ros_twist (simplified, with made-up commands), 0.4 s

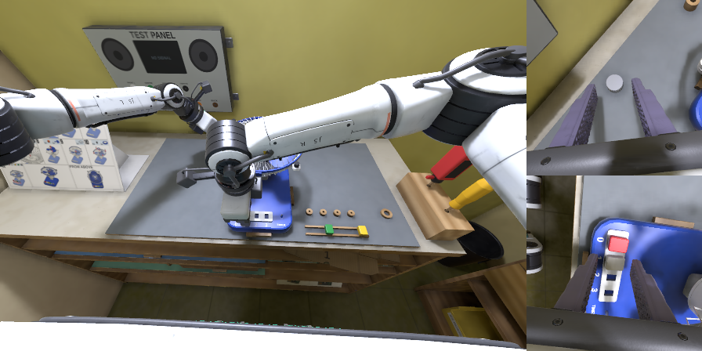R 377 58 72, 16 0 -99, 99 1 16, 46. L 699 155 75, 43 -44 -79, -71 -70 0, 49. Camera 148 3 489, 65 3 -76, 4 -100 0

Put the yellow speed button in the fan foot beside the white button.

right_twist: {linear: {x: -0.020, y: -0.128, z: 0.088}, angular: {x: 0.00, y: 0.00, z: 0.00}}
right_gripper: {position: 0.046}
left_twist: {linear: {x: 0.000, y: 0.000, z: 0.000}, angular: {x: 0.00, y: 0.00, z: 0.00}}
left_gripper: {position: 0.049}
